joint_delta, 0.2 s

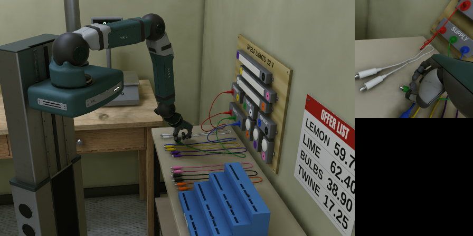R joints -69 78 95 -31 15, 233 511 5, -14 9 -99, 55 84 0, 1, tips 17 35 105, 19 59 108, 7 44 70. Torso joints 901. Base. Camera 879 -1002 854, -37 83 -41, 91 41 2

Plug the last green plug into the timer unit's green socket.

R500500500500500523t499484502i497515500m500500503 B500500500
